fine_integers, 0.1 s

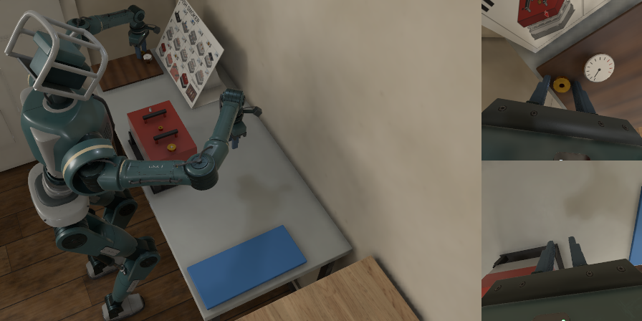R 522 -175 996, 0 0 -100, -1 -100 0, 28. L 463 620 827, 0 1 -100, -70 -71 -1, 44. Base. Camera -24 -1195 2319, 31 55 -78, 89 -46 3
52164,-17541,99593,-31385,113,-30,2779,46308,61995,82730,-28985,11953,4,4400,0,0,0

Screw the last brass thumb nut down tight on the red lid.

52165,-17543,99596,-31385,115,-30,2779,46280,62026,82745,-28987,11939,8,484,6,3,0
